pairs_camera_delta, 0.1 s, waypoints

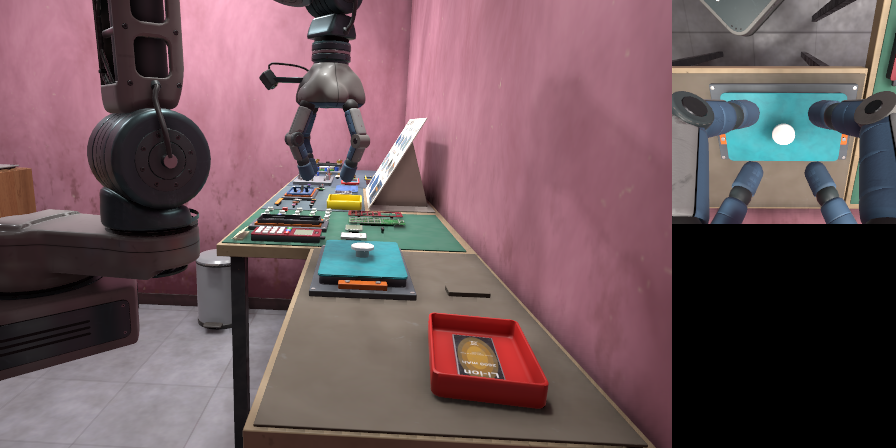R -12 -89 734, -3 98 21, 74 -12 66, 64, tips 0 -42 158, 41 0 157, 0 41 157, -41 0 158. Base. Camera 240, 3 -98 -21

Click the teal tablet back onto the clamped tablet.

done
